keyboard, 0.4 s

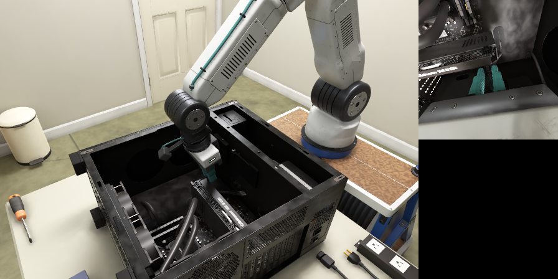R -4 549 583, 21 97 14, -54 0 84, 18. Camera 721, 0 60 80, 100 1 0

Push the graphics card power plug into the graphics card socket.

> a3 r1 s2 k1 j1 x5
